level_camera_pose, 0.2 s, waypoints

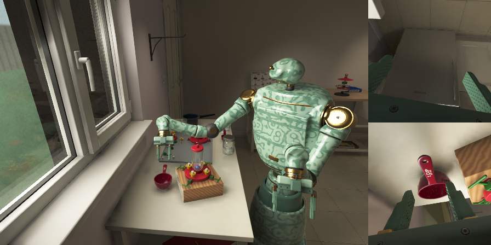R -136 614 1017, -1 80 -59, 100 0 -2, 50. L 373 591 581, -15 86 -49, 94 -2 -33, 110. Base. Camera 1525, -1 37 93, 100 4 0
R466653504499580441600500498050 L593648395485586451594498467110 B500500500

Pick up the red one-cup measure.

R466654504499581441600500498050
